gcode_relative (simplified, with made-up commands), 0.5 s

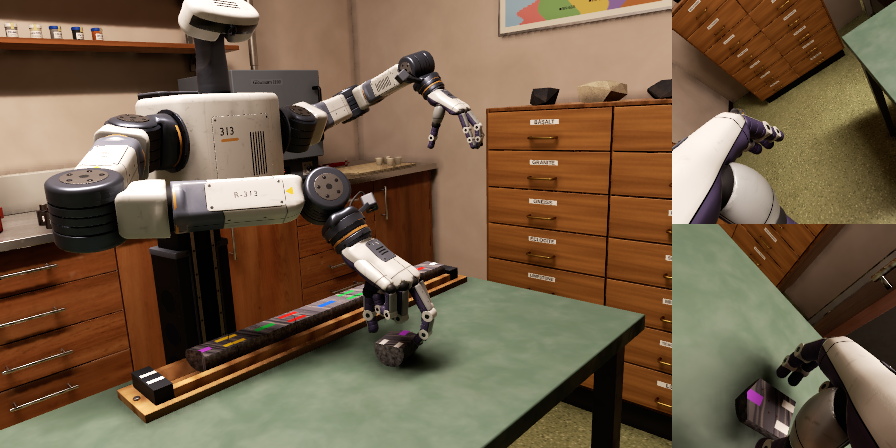R 615 -167 49, 0 0 -100, 100 9 0, 62, tips 15 8 125, 24 85 126, 6 85 126, -10 40 66, -21 39 60. L 400 440 267, 0 0 -100, -100 0 0, 96, tips 15 12 123, 21 -106 124, 4 -106 125, -13 -107 122, -28 -104 102. Base. Camera 1024 -783 366, -62 75 -21, 78 63 -6

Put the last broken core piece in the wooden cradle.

T1 G91 G1 X0.6 Y0.8 Z-11.7 A0.0 B0.0 C0.0 S62.4
